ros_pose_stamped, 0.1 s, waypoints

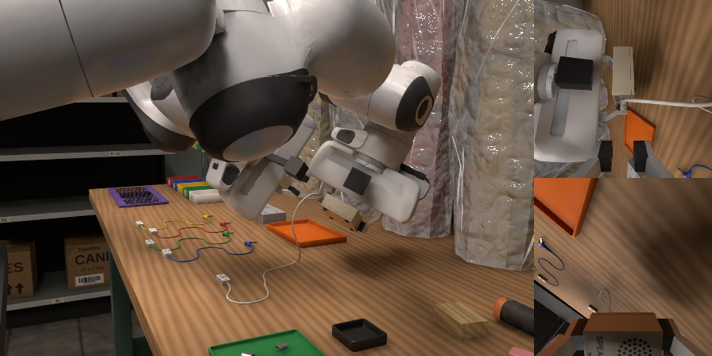R 715 -90 867, -43 16 -89, 50 -78 -38, 60. L 627 -68 929, 80 -2 -60, -60 2 -80, 19. Camera 207 -784 1063, 45 88 -15, 89 -45 0
right_pose: {position: {x: 0.7147, y: -0.0903, z: 0.8674}, orientation: {x: -0.924, y: -0.298, z: 0.188, w: 0.146}}
right_gripper: {position: 0.0598}
left_pose: {position: {x: 0.6271, y: -0.0680, z: 0.9287}, orientation: {x: -0.623, y: 0.643, z: -0.319, w: 0.310}}
left_gripper: {position: 0.0195}

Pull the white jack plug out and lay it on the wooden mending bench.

right_pose: {position: {x: 0.7120, y: -0.0913, z: 0.8674}, orientation: {x: -0.924, y: -0.296, z: 0.193, w: 0.147}}
right_gripper: {position: 0.0498}
left_pose: {position: {x: 0.6324, y: -0.0798, z: 0.9247}, orientation: {x: -0.622, y: 0.643, z: -0.322, w: 0.310}}
